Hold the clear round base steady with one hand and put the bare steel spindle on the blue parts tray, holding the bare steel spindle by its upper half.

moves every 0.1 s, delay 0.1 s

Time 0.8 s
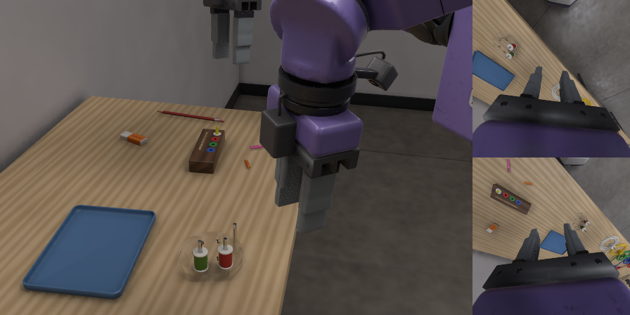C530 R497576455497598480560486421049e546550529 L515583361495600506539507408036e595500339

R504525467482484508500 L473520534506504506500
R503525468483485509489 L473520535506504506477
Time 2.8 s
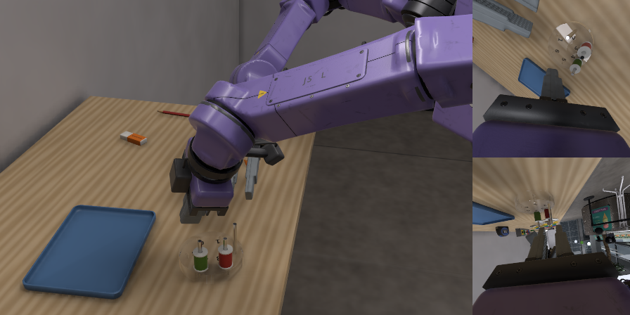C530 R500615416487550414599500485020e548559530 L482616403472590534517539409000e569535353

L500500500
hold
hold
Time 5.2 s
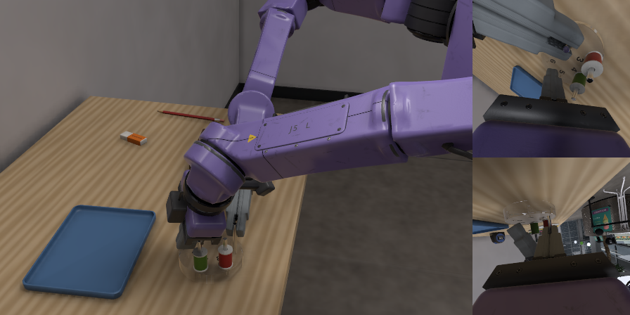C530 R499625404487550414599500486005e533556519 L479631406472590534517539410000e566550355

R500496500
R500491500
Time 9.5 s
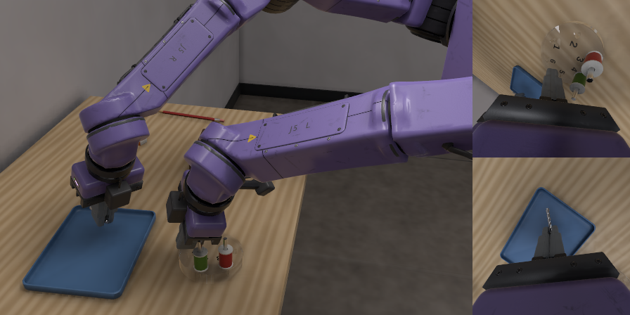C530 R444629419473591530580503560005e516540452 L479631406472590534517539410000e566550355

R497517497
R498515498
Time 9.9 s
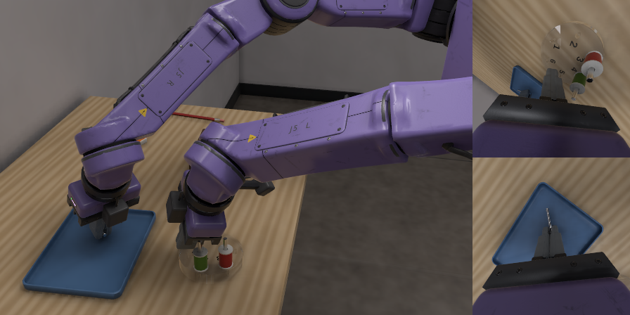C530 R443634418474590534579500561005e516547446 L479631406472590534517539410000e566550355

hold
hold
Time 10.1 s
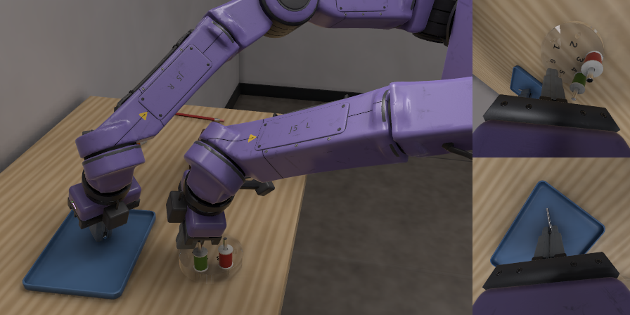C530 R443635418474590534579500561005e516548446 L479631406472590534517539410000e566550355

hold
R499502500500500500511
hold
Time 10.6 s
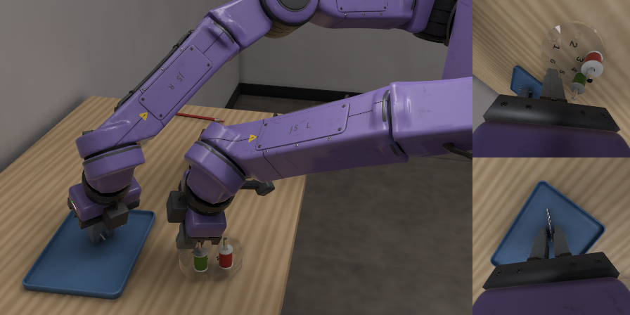C530 R443635418473590534579500561016e516548446 L479631406471590534517539410000e566550355

R500499500 L500502500
R500495500 L500497500
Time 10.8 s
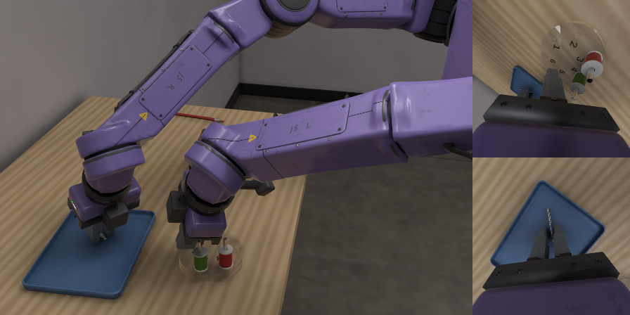C530 R443635418473590534579500561016e516548446 L479631406471590534517539410000e566550355

R500486499500500500504 L501488499
R501475498 L502476498
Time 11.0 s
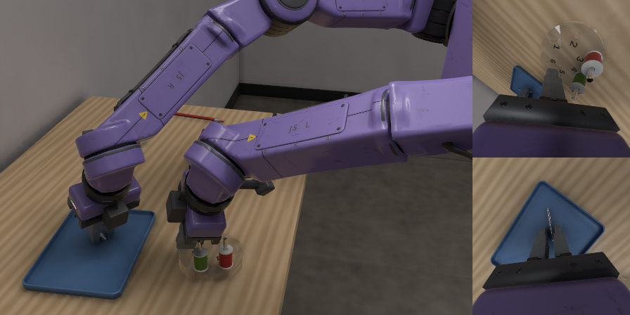C530 R443634418474590534579500561016e516547446 L479631406472590534517539409000e566550355

R505465494500500500510 L505465494
R509459490 L510459490
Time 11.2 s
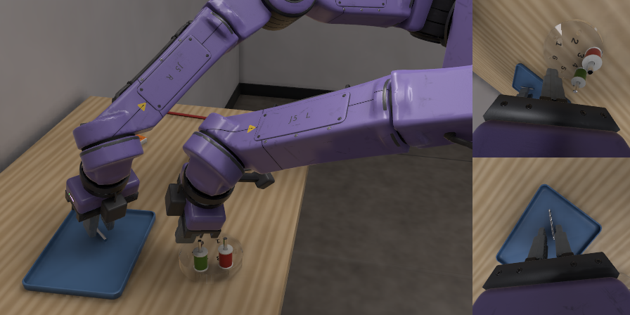C530 R443630417473590534579500561029e516545446 L480626405472590533517539409000e566547355

R512461486500500500508 L512461486
R513468484 L514468484
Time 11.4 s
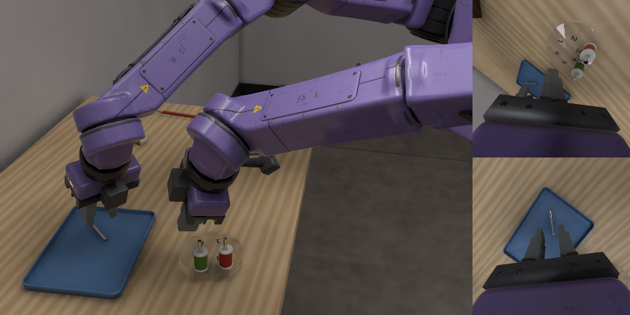C530 R445622415473590534579500561037e517540447 L481619404471590533517539409000e567541352

R512477485500500500508 L513477485
R509486488 L510485488
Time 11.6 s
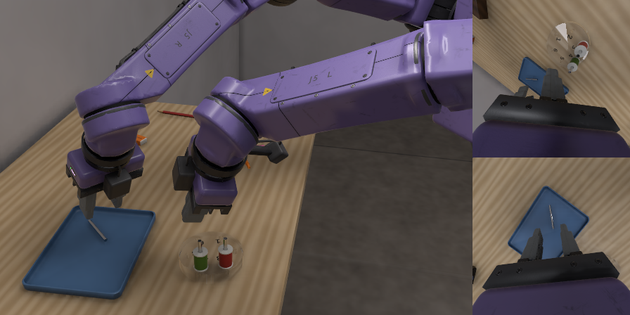C530 R447617412473590534579501561045e518536447 L484614401471590533517539409000e569535349

R506492492 L506492492
R503497496
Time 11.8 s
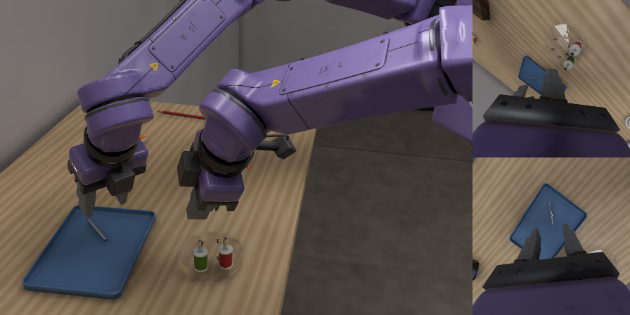C530 R449615410473590534579501561045e519534446 L485611399471590534517539409000e571531346

R501499499
hold
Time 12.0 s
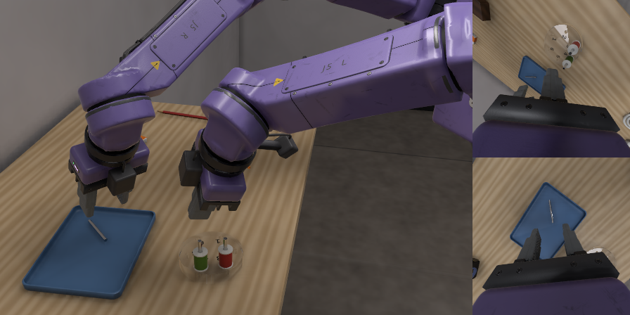C530 R449614410473590534579501561045e519533446 L486611398472590534517539409000e571530345

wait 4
R501500500
hold
hold
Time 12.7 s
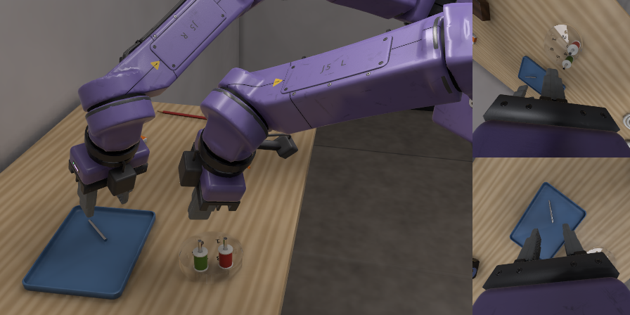C530 R449614410473590534579500561045e519533446 L486611398472590534517539409000e571530345

hold
hold
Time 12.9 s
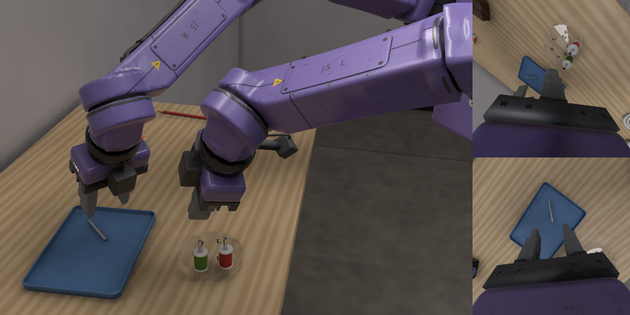C530 R449614410473590534579500561045e519533446 L486611398472590534517539409000e571530345

hold
hold
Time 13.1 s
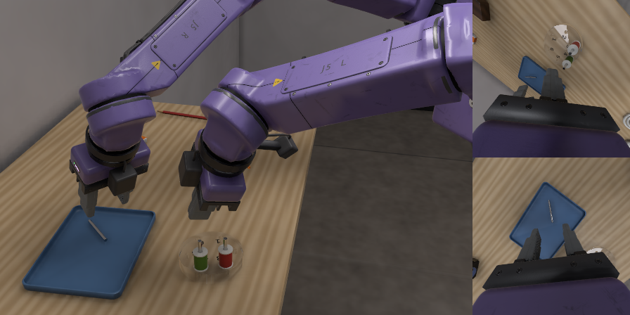C530 R449614410473590534579500561045e519533446 L486611398472590534517539409000e571530345

hold
hold
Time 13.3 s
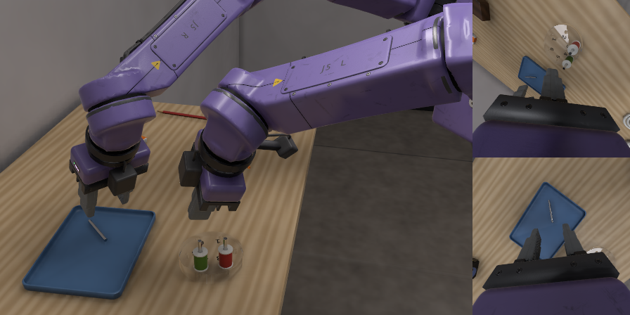C530 R449614410473590534579500561045e519533446 L486611398472590534517539409000e571530345

hold
hold
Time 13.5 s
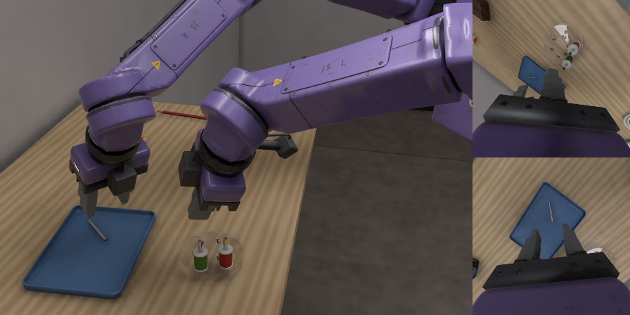C530 R449614410473590534579500561045e519533446 L486611398472590534517539409000e571530345

done
